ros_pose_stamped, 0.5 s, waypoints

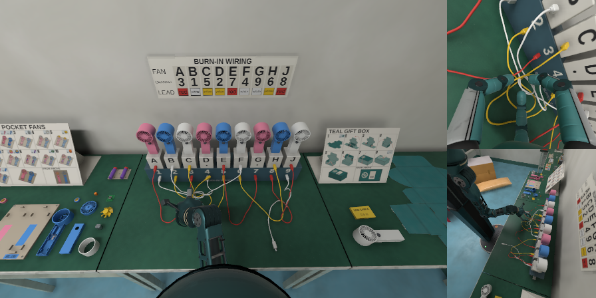R 485 133 79, 78 12 -61, 41 -84 36, 30, tips 0 -24 152, 20 12 152, -20 12 152. Base. Head 0 46. Camera 110 0 757, 70 0 -72, 0 -100 0
pose: {position: {x: 0.4853, y: 0.1330, z: 0.0785}, orientation: {x: 0.854, y: 0.277, z: 0.434, w: 0.070}}
gripper: {position: 0.0301}
thumb: {thumb_x: 0.0000, thumb_y: -0.0240, thumb_z: 0.1520}
index: {index_x: 0.0199, index_y: 0.0115, index_z: 0.1519}
middle: {middle_x: -0.0199, middle_y: 0.0115, middle_z: 0.1519}
base: {forward: 0.0000, left: 0.0000, turn_left: 0.000}
head: {pan: 0.001, tilt: 0.798}

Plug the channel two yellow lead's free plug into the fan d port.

pose: {position: {x: 0.4998, y: 0.1336, z: 0.1032}, orientation: {x: 0.956, y: 0.049, z: 0.289, w: 0.021}}
thumb: {thumb_x: 0.0000, thumb_y: -0.0233, thumb_z: 0.1523}
index: {index_x: 0.0201, index_y: 0.0113, index_z: 0.1524}
middle: {middle_x: -0.0196, middle_y: 0.0119, middle_z: 0.1526}
